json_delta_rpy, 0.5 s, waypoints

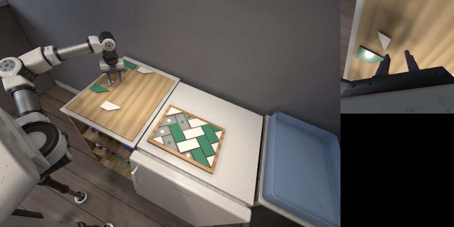R 664 223 911, 0 -1 -100, 86 -50 0, 40. Base. Camera 302 -382 1537, 52 31 -80, 65 -75 13

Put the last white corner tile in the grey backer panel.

{"arm": {"position": {"x": -1.3, "y": 43.9, "z": -11.0}, "rotation": {"roll": 0.4, "pitch": -0.1, "yaw": -0.1}}}
